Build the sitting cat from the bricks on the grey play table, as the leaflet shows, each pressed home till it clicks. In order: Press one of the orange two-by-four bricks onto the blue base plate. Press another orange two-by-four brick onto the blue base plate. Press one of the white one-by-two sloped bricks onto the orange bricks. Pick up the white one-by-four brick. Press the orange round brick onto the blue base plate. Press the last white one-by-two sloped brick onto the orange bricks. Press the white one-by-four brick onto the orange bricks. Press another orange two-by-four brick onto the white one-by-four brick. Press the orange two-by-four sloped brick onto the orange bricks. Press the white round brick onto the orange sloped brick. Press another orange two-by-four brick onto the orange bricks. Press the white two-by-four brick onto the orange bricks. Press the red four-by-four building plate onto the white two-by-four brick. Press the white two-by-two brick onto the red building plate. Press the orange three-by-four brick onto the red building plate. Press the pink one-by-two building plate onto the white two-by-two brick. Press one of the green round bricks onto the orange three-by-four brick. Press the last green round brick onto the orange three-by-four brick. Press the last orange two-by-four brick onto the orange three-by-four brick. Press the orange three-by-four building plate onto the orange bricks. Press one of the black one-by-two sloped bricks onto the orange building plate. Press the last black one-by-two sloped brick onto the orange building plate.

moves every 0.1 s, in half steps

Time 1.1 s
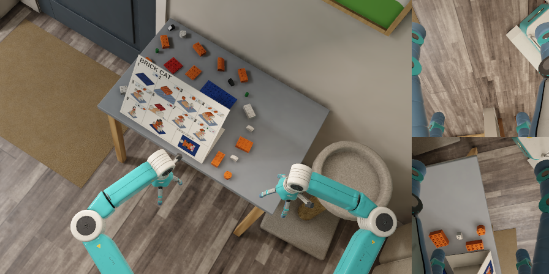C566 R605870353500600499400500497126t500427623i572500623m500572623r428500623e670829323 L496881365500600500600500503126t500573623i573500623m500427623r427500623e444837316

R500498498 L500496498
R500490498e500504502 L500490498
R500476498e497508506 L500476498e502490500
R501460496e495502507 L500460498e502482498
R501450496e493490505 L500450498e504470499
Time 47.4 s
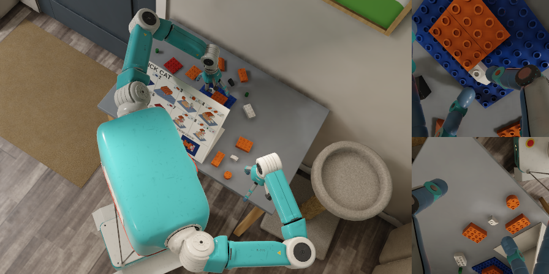C566 R588883372505600508417500555080t500450623i596500609m500543623r404500609e604837298 L550918489517598489444500417021t500517622i579500620m500483622r420500620e476836504

R446576542508456495500t500508500m500488500 L447452503505466508500i514500491r486500491
R447576540507456497500t500508500m500488500 L422486504506450513500t500502501i511500492m500498501r490500493
R444576541508456498500t500510500m500494500 L412502505504444517500r493500495
R447574540508458498500t500512500m500495500 L412504505504444517500t500501500i505500496r496500497
R451572538508460498500t500512500 L417506505502448515500
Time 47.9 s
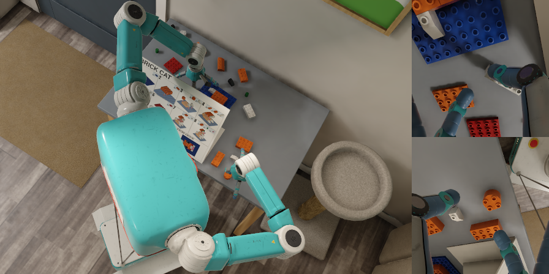C566 R572907385502598517401500513051t500466623i596500609m500530624r404500609e600851309 L528913490506600500490500401026t500520623i595500609m500480623r405500609e463827503

R456564534507464500500t500507498i499500500m500486496r501500500 L427506504501454514500r499500499
R472546523506476499500t500503500i501500499m500499500r499500499 L454512502498470511500
R487530511503488499500t500502500 L478518501500486504500e500498500
R494514501i503500497r497500497 L491514499
R497504501 L498504499500498500500
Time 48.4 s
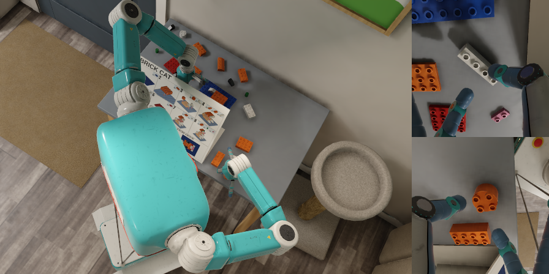C566 R567917390499598520400500497042t500472623i594500610m500527623r406500610e597858313 L519917491500600500509500400026t500520623i596500608m500480623r404500609e459825503

R498500499
Ri502500498r498500498
hold
Ri502500498r498500498
hold
hold
R498496499i502500498r498500498
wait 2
Ri502500498r498500498
hold
Ri502500498r498500498
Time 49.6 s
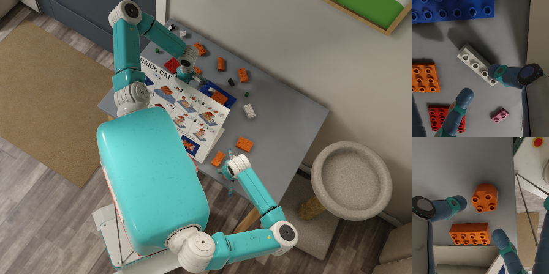C566 R566917390499598520400500498042t500472623i592500613m500528623r408500612e597858313 L519917491500600500510500400026t500520623i596500608m500480623r404500609e459825503

R498498499500506500500i504500496r498500498 L498510499
R497502501500516500500r498500498 L500528500500502500500
R497508501500528500500 L499540502t500495500m500505500
R498514499500540500500 L499540502
R498516499502546501500r496500497 L498528499m500505500
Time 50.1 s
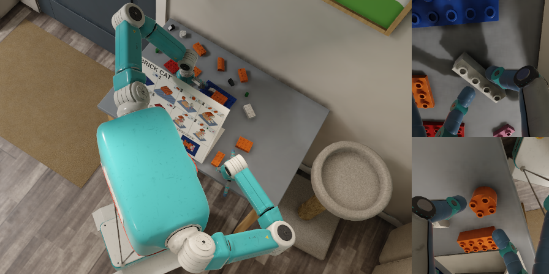C566 R566919390504598520402500518042t500472623i592500612m500528623r410500614e596861314 L519925491500600500509500400020t500517623i596500608m500483623r404500609e461830503

R498518499502546501500 Lt500495500m500505500
R497520501500534500500t500508500m500491500r494500495 Lt500495500m500505500
R498524499499518497500t500506499m500494498 Lt500495500m500505500
R498520499t500513495i503500498m500480491r499500499 L500498500t500495497m500509495
R498510499500500500500t500504500i504500496m500495500r499500499 Lt500483489i497500503m500525483r503500503
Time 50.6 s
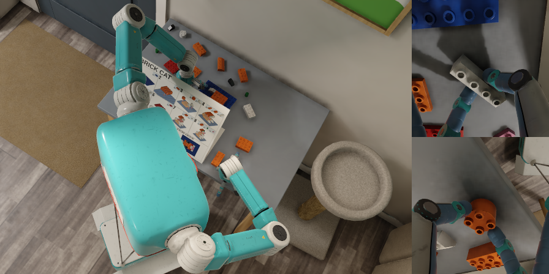C566 R566925389509598519409501543028t500479622i592500612m500520622r405500609e593867315 L519926491500600500509500400012t500512624i596500608m500487624r404500609e462830503

Rt500503499m500496499 Lt500474480i495500504m500536468r505500504
Rt500515493i500500499m500479490r501500501 Lt500473478i495500504m500536466r505500504
Rt500526483i495500504m500465474r505500504 Lt500473477i495500504m500537464r505500504
R500490500t500528480i495500504m500462468 L499488502t500473478i495500504r505500504
R501476498t500529481i495500504m500462469r505500504 L501472503i495500504m500538464r506500504
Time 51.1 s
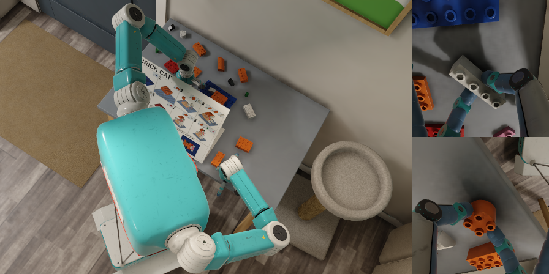C566 R566924389509598519409500542025t500481621i591500613m500519621r409500613e593867314 L519925491500600500509500400009t500510621i589500614m500488622r411500615e462830503

R515464483500494500500t500528481i495500504r505500504 L512462522500494500500i494500504r506500504
R539464459500486500500i494500504r505500504 L531462557500488500500i495500503r506500504
R564470438500480500500i494500504r506500504 L546468587500482500500r506500503
R574480426500476500500i494500503r504500502 L553478601500480500500i496500502r506500503
R580486420500474500500i494500503r502500501 L556482604500480500500i495500502
